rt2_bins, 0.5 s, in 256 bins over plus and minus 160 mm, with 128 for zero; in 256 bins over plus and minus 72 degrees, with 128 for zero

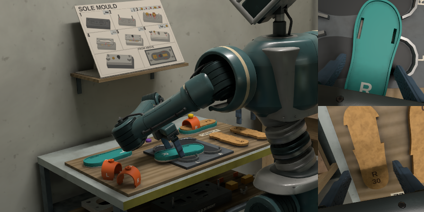R 440 -320 78, -1 1 -100, -1 100 1, 76. L 434 75 46, -8 -39 -92, -98 19 0, 88. Base. Camera -908 1208 661, 76 -60 -25, -63 -77 -4

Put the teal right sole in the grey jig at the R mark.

0 128 128 128 128 128 128 79 128 127 126 128 128 128 52 128 128 128
